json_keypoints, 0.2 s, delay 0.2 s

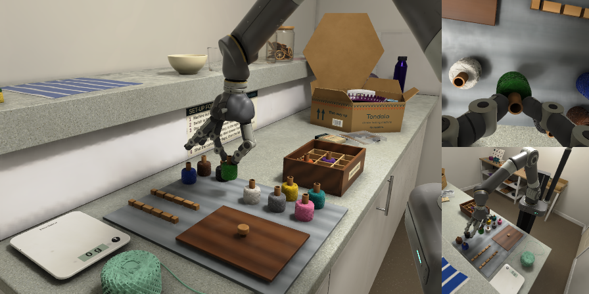R 569 -264 129, 8 -2 -100, 98 -18 8, 12, tips 0 -19 176, 30 117 164, 0 16 178, -30 113 166. Base. Camera 285 567 442, 33 -89 -31, -94 -35 -1
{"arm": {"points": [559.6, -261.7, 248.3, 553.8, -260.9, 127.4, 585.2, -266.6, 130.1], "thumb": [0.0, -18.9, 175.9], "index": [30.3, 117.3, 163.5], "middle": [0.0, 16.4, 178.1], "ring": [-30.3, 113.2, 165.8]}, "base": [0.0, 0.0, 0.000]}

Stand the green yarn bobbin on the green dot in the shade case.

{"arm": {"points": [523.2, -314.5, 294.4, 524.9, -315.3, 173.9, 543.7, -321.7, 175.9], "thumb": [0.0, -15.3, 174.9], "index": [30.3, 114.6, 165.6], "middle": [0.0, 11.0, 176.3], "ring": [-30.3, 108.7, 168.5]}}
